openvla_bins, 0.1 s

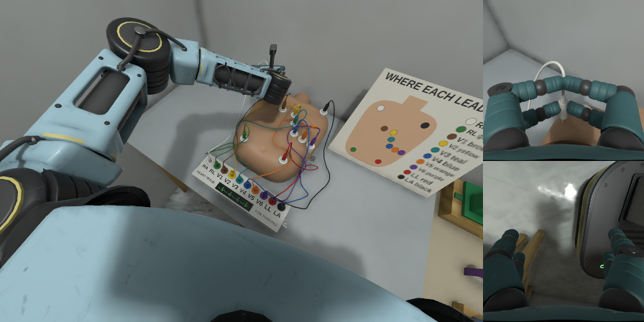R 240 664 699, -2 51 86, -96 -25 13, 112, tips 19 -66 131, 19 66 131, -19 66 131, -19 -66 131. L 92 -329 619, 1 -62 79, 100 2 0, 0, tips 19 5 108, 19 -6 108, -19 -10 107, -19 11 108. Base. Head 20 62. Camera 1358, 0 -47 -88

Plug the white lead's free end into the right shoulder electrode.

128 128 128 128 128 128 255 128 128 128 128 128 128 128 128 128 128 128 128 135 127 128 141 141 142 0 128 128 128 128 128 128 128 128 128 128 128 128 128 128 128 128 128
